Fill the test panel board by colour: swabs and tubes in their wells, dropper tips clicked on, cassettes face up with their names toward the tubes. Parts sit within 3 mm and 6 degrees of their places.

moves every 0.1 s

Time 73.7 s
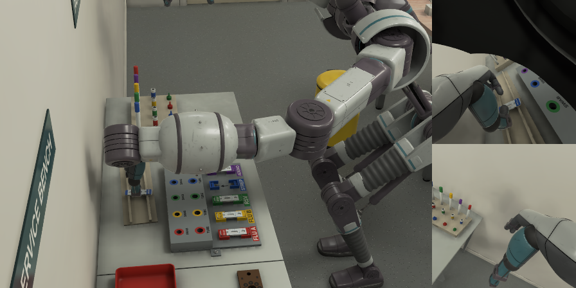C535 R481684725500600500400500490119t521486652i530630654m506630655e535669833 L451746558499600507514507401017t524468633i526416635m509446593e557699552

L501522498500499500500
L500517499
L500511499
L500505500
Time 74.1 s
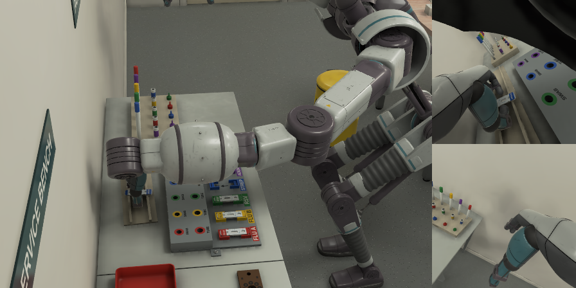C535 R481684725500600500400500490119t521486652i530630654m506630655e535669833 L451753557499600507515507401017t524468633i526416635m509446593e557702552

hold
hold
hold
Lt500496500i500503501
Lt500495500i500504501
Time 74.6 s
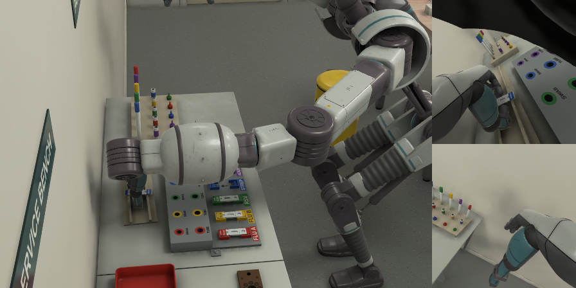C535 R481684725500600500400500490119t521486652i530630654m506630655e535669833 L451754557499600507515507401016t524467633i526416635m509446593e558703552

Li500505500
Li501506500
Li501505500
Lt500499500i500505500
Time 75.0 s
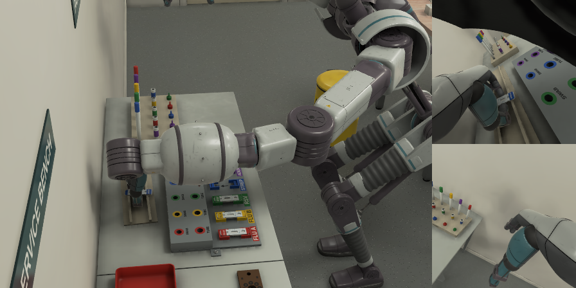C535 R481684725500600500400500490119t521486652i530630654m506630655e535669833 L451754557499600507515507401008t524463634i526423636m509446593e558703552

Lt500497500i500506500
Lt500500499i500502499
Lt501499498i501502498m500500496
hold
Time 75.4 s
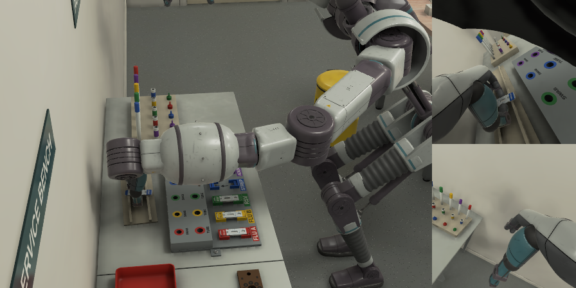C535 R481684725500600500400500490119t521486652i530630654m506630655e535669833 L451753557499600507515507401008t524464633i527425635m509446592e558703552

Lt501495499i501504499m500500496
Lm500500496
Li500504499m500500496
Lt500497499m500500496
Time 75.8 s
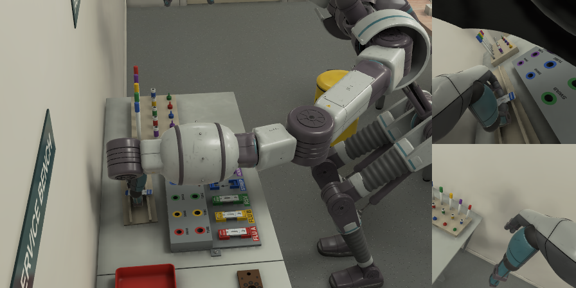C535 R481684725500600500400500490119t521486652i530630654m506630655e535669833 L451754557499600507515507401007t524463633i527426636m509445586e558703552

Lm500500497
L500497500
L500492500
L502483500499493500500
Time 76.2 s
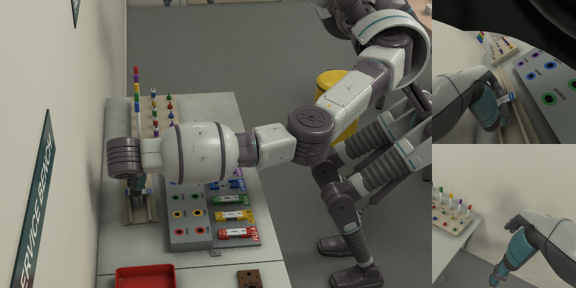C535 R481684725500600500400500490119t521486652i530630654m506630655e535669833 L451752557499600507515507401007t524463633i527426636m509445583e558702551

L505472501499482499500e531488480
L512467501499472499500e549486470
L520470502500466500500e561486465
L525479503500464500500
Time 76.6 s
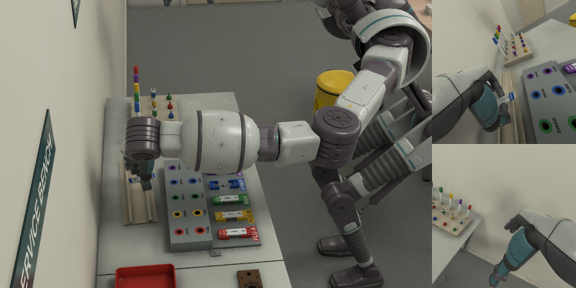C535 R481684725500600500400500490119t521486652i530630654m506630655e535669833 L455741558499600504547504412007t524463633i527426636m509445583e574697541

L527487504500463500500
L527492505500463499500
L527496505500463499500
L526498505500463500500
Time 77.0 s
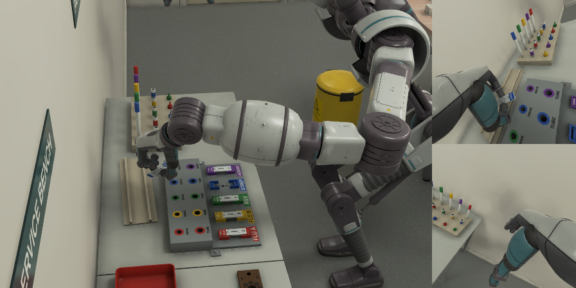C535 R481684725500600500400500490119t521486652i530630654m506630655e535669833 L466737559499600502585502448007t524463633i527426636m509445583e598694531

L525499504499464500500
L524499504499464499500e533495494
L523500504499464499500e526494496
L523500504499464499500
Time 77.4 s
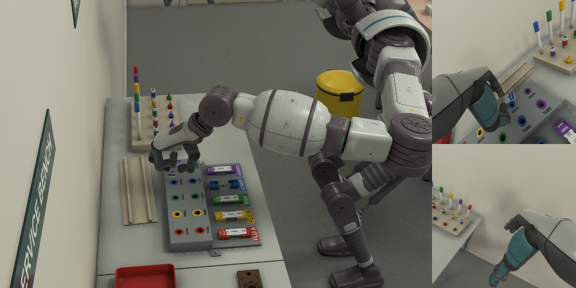C535 R481684725500600500400500490119t521486652i530630654m506630655e535669833 L476737561499600500600501497007t524463633i527426636m509445583e612693528

L523500504499464500500
L523500504499463500500
L523500504500463500500
L524500504500463500500
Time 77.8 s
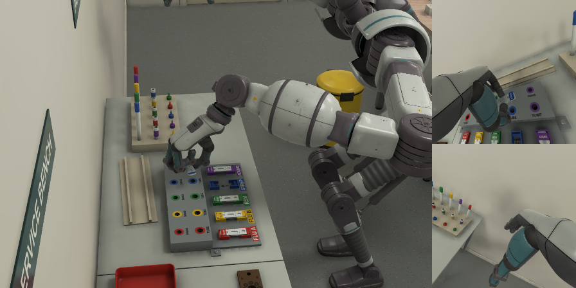C535 R481684725500600500400500490119t521486652i530630654m506630655e535669833 L486737562499600500588501547007t524463633i527426636m509445583e616693528

L524501504499464500500
L524501505499464499500
L525503505499463499500e478496503
L526505505499463499500
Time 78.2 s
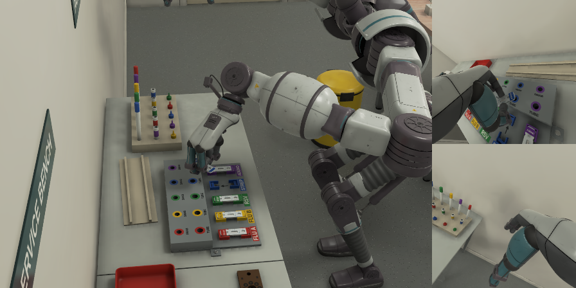C535 R481684725500600500400500490119t521486652i530630654m506630655e535669833 L495737563497600499559502581007t524463633i527426636m509445583e612693528

L527508505499463499500
L524512504499468498500
L517515503499475498500
L511515502500480498500e484497503
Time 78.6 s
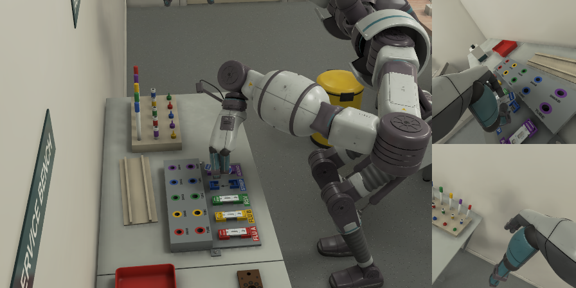C535 R481684725500600500400500490119t521486652i530630654m506630655e535669833 L506741565497600497512504599007t524463633i527426636m509445583e605693529

L510516502500482498500e486487503
L508516502500483498500e486482503
L506518501500484499500e485485504
L503515500500487499500e488491503
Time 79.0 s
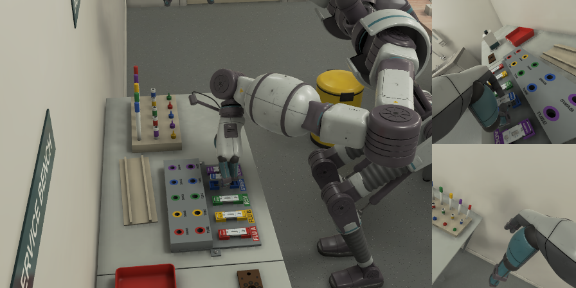C535 R481684725500600500400500490119t521486652i530630654m506630655e535669833 L509748565499600497487503599007t524463633i527426636m509445583e600688531

L501508500
hold
hold
hold
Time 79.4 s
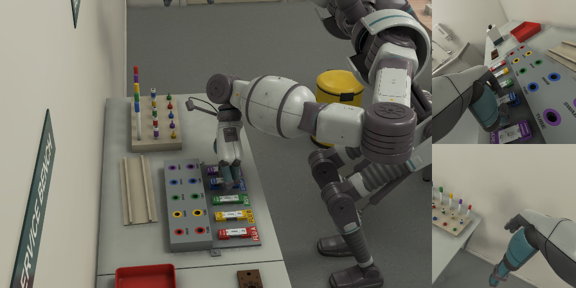C535 R481684725500600500400500490119t521486652i530630654m506630655e535669833 L510750565500600496481503598007t524463633i527426636m509445583e599687531

L500503502
L499506504
L500507503
L500504501
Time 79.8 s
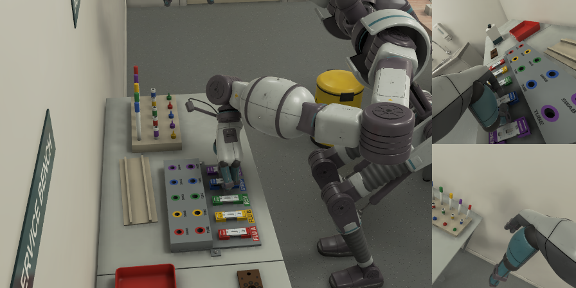C535 R481684725500600500400500490119t521486652i530630654m506630655e535669833 L510752566500600496481503598007t524463633i527426636m509445583e598687532

L501502499
L501501499
L501502499
hold
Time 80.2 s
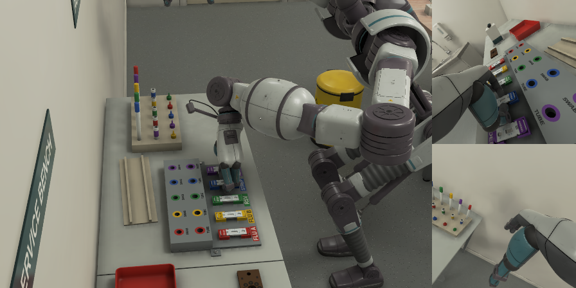C535 R481684725500600500400500490119t521486652i530630654m506630655e535669833 L510753566500600496481503598007t524463633i527426636m509445583e598688531

L500502500
hold
hold
hold
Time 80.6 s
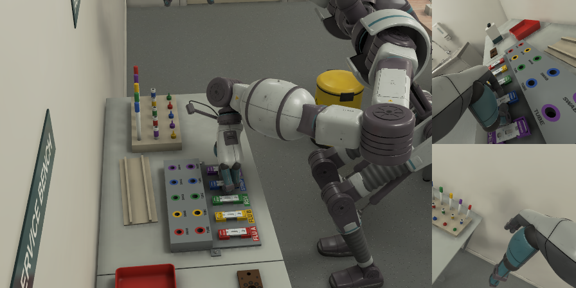C535 R481684725500600500400500490119t521486652i530630654m506630655e535669833 L510753566500600497481503598007t524463633i527426636m509445583e598688531

Lt500498500i501502499
L500499499t500499500i500501500
L500498499t500501500i500499500
L500497499
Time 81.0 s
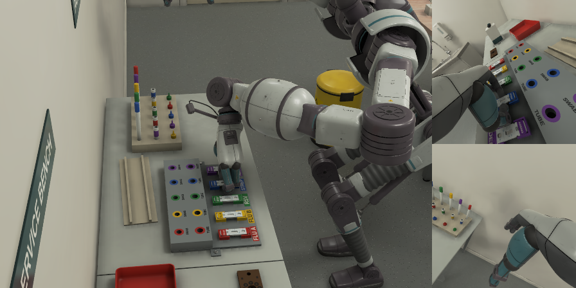C535 R481684725500600500400500490119t521486652i530630654m506630655e535669833 L510753566500600496481503598008t524464634i527425636m509445583e598688531

L500495499t500501499i500499499
L500492500t500501500i500498500
Re500500500 L500485500500501500500t500505500i499495500m500500501e502491500
L500475500500503500500t500506500i499492500m500500505e504484501
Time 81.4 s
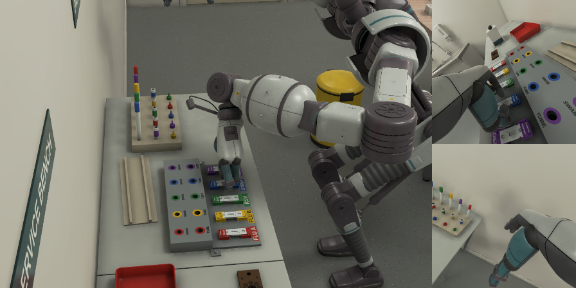C535 R481684725500600500400500490119t521486652i530630654m506630655e535669833 L510748565500600496482503598014t524468633i526421636m509446584e599687531

L500461500500508500500t500503500m500500507e510478500
L501450501500513500500t500499500m500500507e515480499
L501444501501517500500e519485498
L499445502501519499500t500498500m500500503
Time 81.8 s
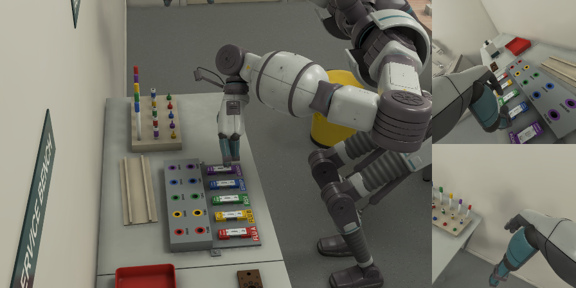C535 R481684725500600500400500490119t521486652i530630654m506630655e535669833 L510727566499600497502503600017t524468633i526416635m509446591e604679531

L494448508501521499500
L488453517500523499500e498495501
L480464529500525500500e490492503
L473478538501526500500
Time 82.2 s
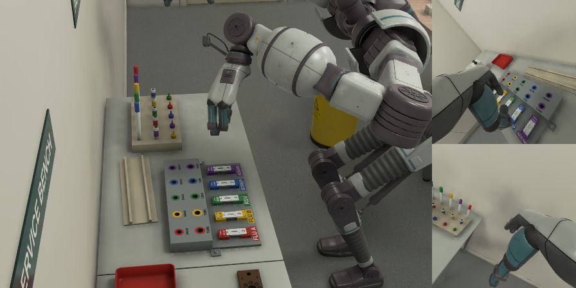C535 R481684725500600500400500490119t521486652i530630654m506630655e535669833 L504710575499600498535503594016t524467633i526416635m509446593e605676531

L469489544501527500500
L468497545501528499500
L467500546501529500500e478490508
L467501546502530500500e477496508
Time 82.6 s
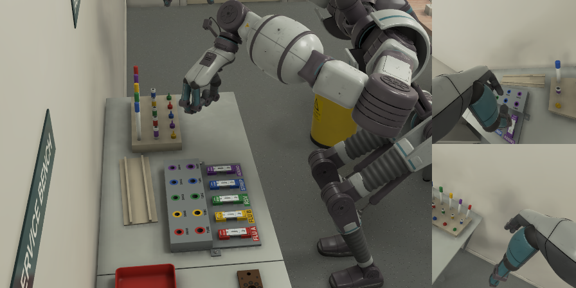C535 R481684725500600500400500490119t521486652i530630654m506630655e535669833 L492708593500600498569501572016t524467633i526416635m509446593e595671535

L468501546502530500500e476503507
L468502546502530501500
L467502546502530502500
L467502546501530502500
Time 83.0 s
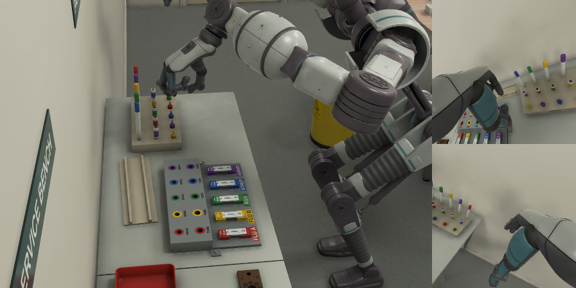C535 R481684725500600500400500490119t521486652i530630654m506630655e535669833 L479708612500600499593501537016t524467633i526416635m509446593e584671539

L468502546501530502500e476497511
L468501546502529502500
L468501547502528502500
L468503547501527502500
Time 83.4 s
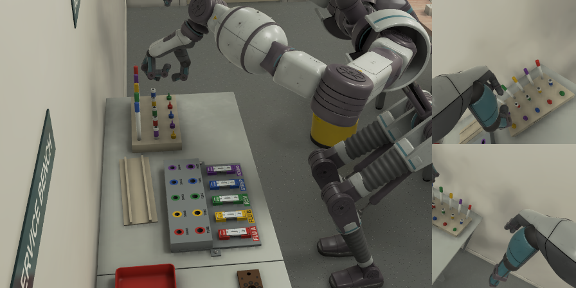C535 R481684725500600500400500490119t521486652i530630654m506630655e535669833 L466708632498600500600502496016t524467633i526416635m509446593e572670545

L467503546501526502500e467502519
L467503546502525501500e466500522
L468504546502523501500e465502524
L468506547501521501500e462507527
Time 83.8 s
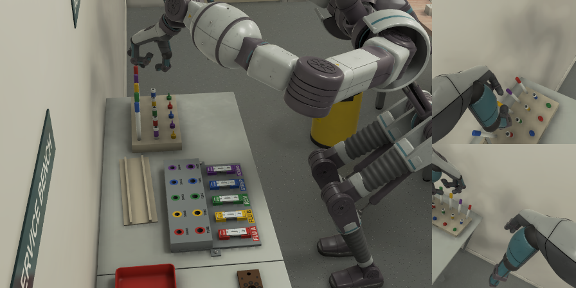C535 R481684725500600500400500490119t521486652i530630654m506630655e535669833 L454709651497600501593503463016t524467633i526416635m509446593e558670554

L468508546501519501500e462506530
L469509545501517501500e464506531
L474509537501513501500e470508527
L481506527501509501500e479506520
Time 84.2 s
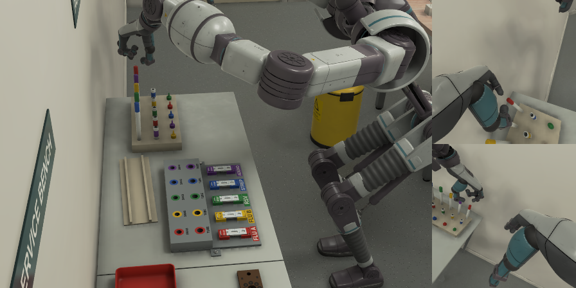C535 R481684725500600500400500490119t521486652i530630654m506630655e535669833 L442712668497600502582504443016t524467633i526416635m509446593e543673567

L490504513
hold
hold
L501500500
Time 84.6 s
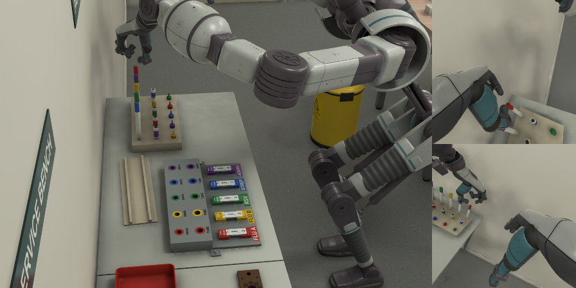C535 R481684725500600500400500490119t521486652i530630654m506630655e535669833 L441712670496600503581505441016t524467633i526416635m509446593e541673570

L500501500t500499500i500502500
L499506500t500496500i500505500
L499512499i500505500
L499518499t500496500i501505500
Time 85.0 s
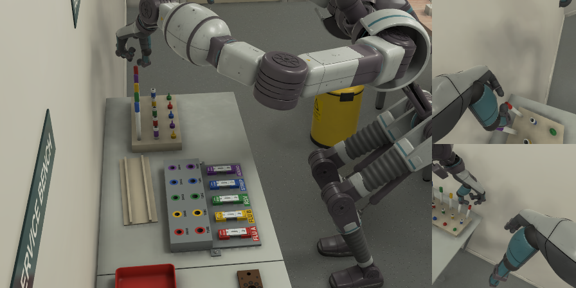C535 R481684725500600500400500490119t521486652i530630654m506630655e535669833 L441715670496600503581505441010t524464633i526421636m509446593e541675570

L499520499i501505500
L500519500i501505500
L500514500t500498500i500505500
L500507500t500497500i500505500
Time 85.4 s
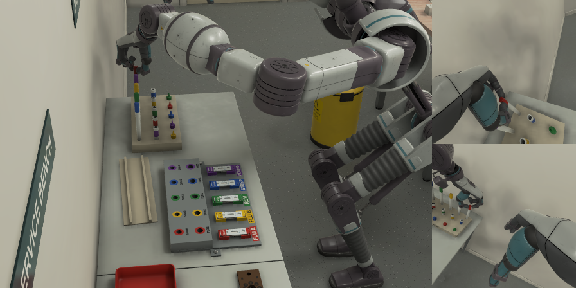C535 R481684725500600500400500490119t521486652i530630654m506630655e535669833 L440722670496600503581505442004t524461634i527427636m509446593e541678569

Lt500496500i501505500
Lt500496500i501505500
Lt500499499i500501499
Lt500497498i500503498m500500496
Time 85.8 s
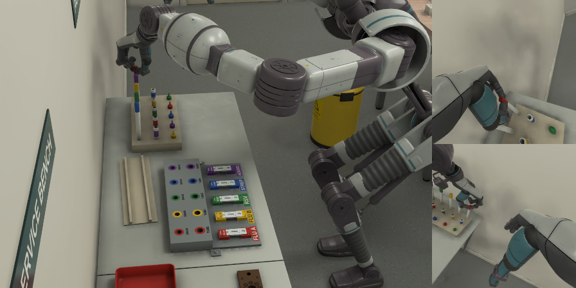C535 R481684725500600500400500490119t521486652i530630654m506630655e535669833 L440722670496600503581505441002t524460634i527430636m509446593e541679569

L500501500t501497498
L500499500t501495498i501505498m500500496
L500492500m500500496e501495500
L501483500e501489501
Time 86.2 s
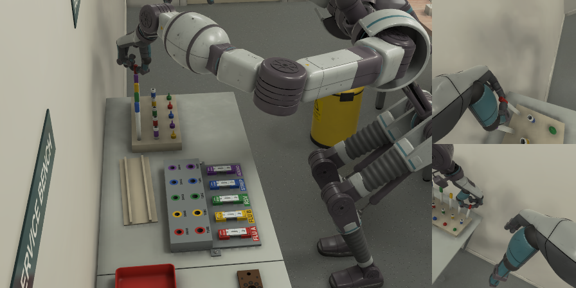C535 R481684725500600500400500490119t521486652i530630654m506630655e535669833 L440720670496600503581505441001t524459633i527430636m509446587e541678569

L501470499m500500496e501486502
L504460498e503483501
L512455492m500500496e511480494
L522460484
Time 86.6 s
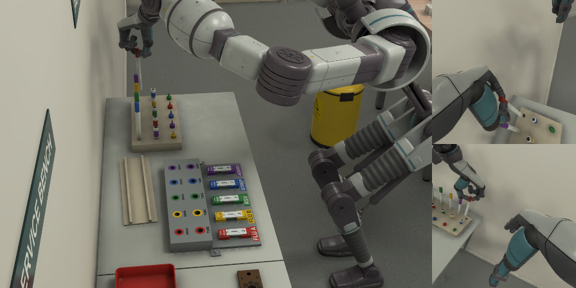C535 R481684725500600500400500490119t521486652i530630654m506630655e535669833 L444705667496600503581505442001t524459633i527430636m509445582e542671568

L530475471
L532488461
L528499451e536507467
L520501447e538508468
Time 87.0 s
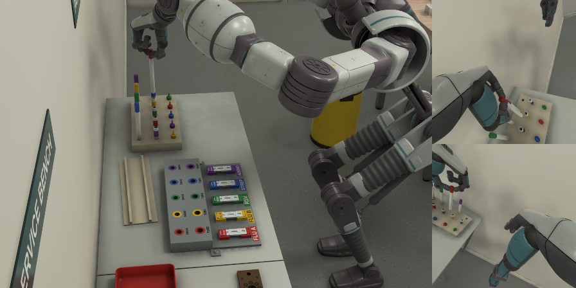C535 R481683725500600500400500490119t521486652i530630654m506630655e535670833 L455700651495600503581505442001t524459633i527430636m509446581e555671556

L514501445e534509473
L511501444e532512476
L510500444e531509479
L510501443e532509480
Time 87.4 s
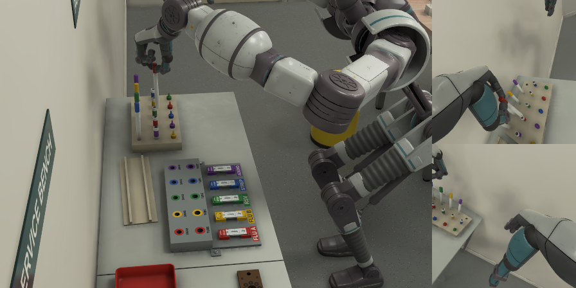C535 R481684725500600500400500490119t521486652i530630654m506630655e535669833 L459700628495600503581506441001t524459633i527430636m509446581e569675546

L510501444e529509483
L510501444e527510485
L509500444e528508486
L509500444e526506488
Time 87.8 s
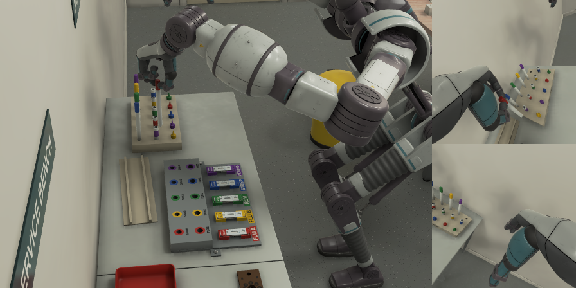C535 R481684725500600500400500490119t521486652i530630654m506630655e535669833 L463700604495600503581505441001t524459633i527430636m509446581e581679539

L510500445e523505490
L510500444e522506491
L509500444e521506492
L509500444e519506493
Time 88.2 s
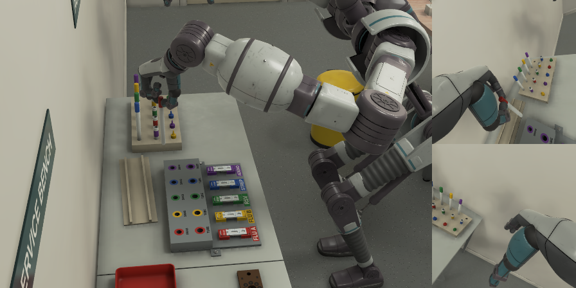C535 R481684725500600500400500490119t521486652i530630654m506630655e535669833 L466700581496600503581506441001t524459633i527430636m509446581e590682534

L510500444e515505495
L510500445e515504495
L510502444e513504496
L509500445e510500498
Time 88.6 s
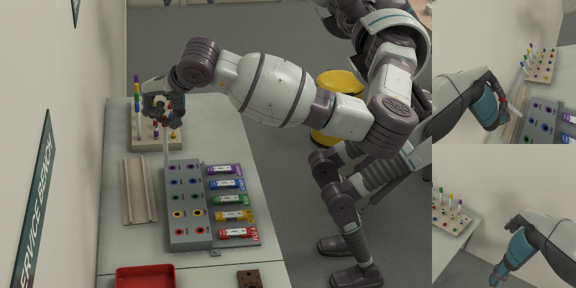C535 R481683725500600500400500490119t521486652i530630654m506630655e535669833 L469700561495600503581506441001t524459633i527430636m509446581e596683532

L511507445
L511508446
L512512446
L513516447
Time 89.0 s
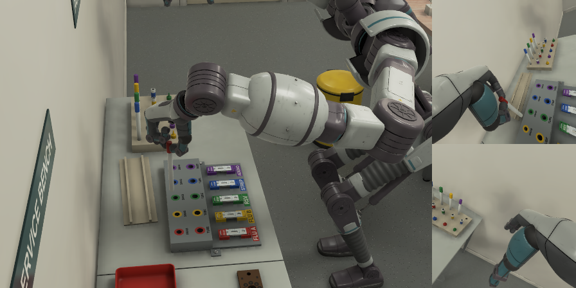C535 R481684725500600500400500490119t521486652i530630654m506630655e535670833 L474705535496600503581505441001t524459633i527430636m509446581e600685531

L514520449500500500500e506503498
L513520453e505502499
L510517463e502502499
L507513474e500503500
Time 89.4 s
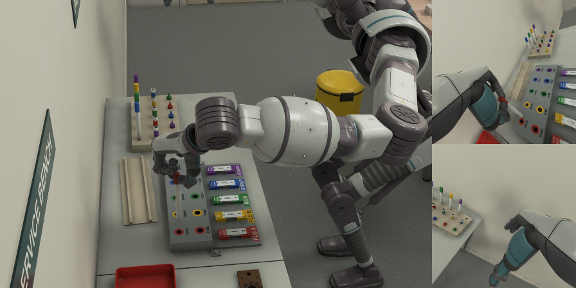C535 R481684725500600500400500490119t521486652i530630654m506630655e535669833 L478711519495600504581506441001t524459633i527430636m509446581e602687531

L503506487
hold
hold
hold
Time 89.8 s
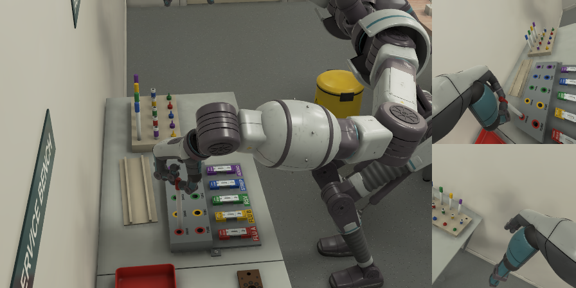C535 R481684725500600500400500490119t521486652i530630654m506630655e535669833 L479713515496600503581506441001t524459633i527430636m509446581e602687530

hold
L498503499
L498505498
L498506498
